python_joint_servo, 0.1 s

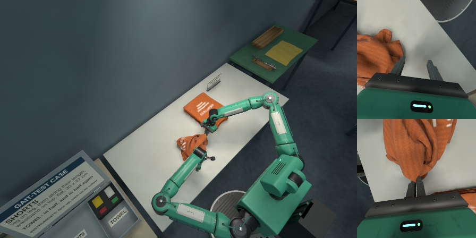R joints 114 33 -127 95 -57 54 -46, 624 -142 924, 0 30 -95, 100 -1 -1, 4. L joints 92 32 -94 115 -91 86 -65, 490 84 914, 1 0 -100, -54 84 0, 60. Torso joints 578. Base. Camera 182 487 2240, 44 -36 -82, -68 -73 -4
right.servo_j([1.987, 0.584, -2.214, 1.652, -0.992, 0.938, -0.799])
right.gripper.move(0.004)
left.servo_j([1.604, 0.567, -1.645, 2.014, -1.580, 1.508, -1.128])
left.gripper.move(0.060)
torso.move(0.578)
base.move(0.000, 0.000, 0.000)

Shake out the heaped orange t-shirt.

right.servo_j([2.024, 0.607, -2.211, 1.651, -0.988, 0.997, -0.811])
right.gripper.move(0.000)
base.move(0.000, 0.000, -0.001)
